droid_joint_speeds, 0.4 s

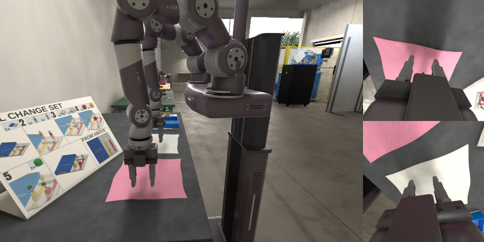R joints -29 41 32 114 6 -7 -49, 297 -60 898, 1 -1 -100, 95 -30 1, 48. L joints 14 40 37 109 3 -6 70, 327 257 887, 1 1 -100, 100 -5 1, 48. Torso joints 837. Base. Camera 265 749 1236, -11 -95 -29, -99 12 1

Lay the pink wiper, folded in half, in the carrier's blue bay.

[-0.51, 0.27, -0.26, -0.46, -0.16, 0.46, 0.21, 0.49, 0.00, 0.00, 0.00, 0.00, 0.00, 0.00, 0.00, 0.49, 0.000, 0.000, 0.000, 0.000]
